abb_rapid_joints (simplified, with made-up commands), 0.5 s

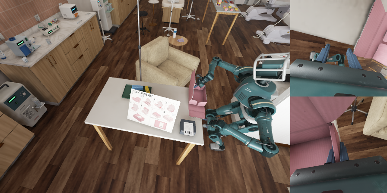R joints 87 42 -88 117 -125 83 -102, 503 -138 877, 55 -1 -84, -2 -100 1, 9. L joints 80 83 -92 120 -79 52 -141, 405 273 828, 25 -48 -84, 10 -85 52, 50. Torso joints 288. Base. Camera 826 972 1929, 13 -63 -76, -98 -20 0
T_ROB_R: MoveAbsJ [86.7,41.7,-88.5,117.0,-124.9,83.2,-102.1], v10, fine, tool0;
T_ROB_R: g_MoveTo 9.4;
T_ROB_L: MoveAbsJ [80.5,83.4,-91.9,119.6,-79.0,51.6,-141.0], v10, fine, tool0;
T_ROB_L: g_MoveTo 49.8;
Set_torso [287.7];
Set_base [0.0,0.0,0.0];

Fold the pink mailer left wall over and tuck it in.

T_ROB_R: MoveAbsJ [86.1,41.6,-89.1,116.7,-125.9,82.7,-102.1], v10, fine, tool0;
T_ROB_R: g_MoveTo 7.5;
T_ROB_L: MoveAbsJ [86.3,81.2,-84.5,118.6,-69.7,61.4,-136.6], v200, fine, tool0;
T_ROB_L: g_MoveTo 50.1;
Set_base [0.2,0.0,0.0];
